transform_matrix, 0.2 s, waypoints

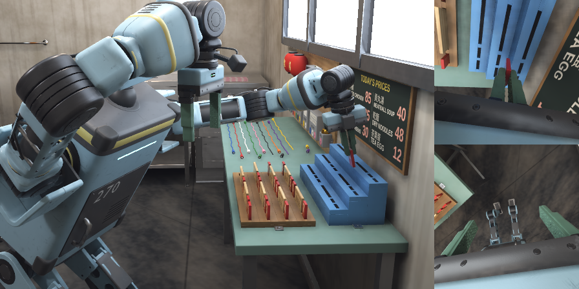R 415 -120 333, 0 0 -100, 0 -100 0, 110. L 641 376 178, 21 11 -97, 88 42 24, 7. Base. Camera 795 -901 541, -39 88 -27, 91 41 -1
right matrix: 1.000 0.000 0.000 0.415 0.000 -1.000 -0.001 -0.120 0.000 0.001 -1.000 0.333; gripper: 0.110
left matrix: -0.430 0.878 0.212 0.641 0.903 0.417 0.108 0.376 0.006 0.237 -0.971 0.178; gripper: 0.007
base: 0.000 0.000 0.000

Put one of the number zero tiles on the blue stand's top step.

right matrix: 1.000 0.000 0.000 0.415 0.000 -1.000 0.000 -0.120 0.000 0.000 -1.000 0.333
left matrix: -0.430 0.875 0.224 0.686 0.903 0.416 0.108 0.361 0.001 0.248 -0.969 0.172; gripper: 0.000
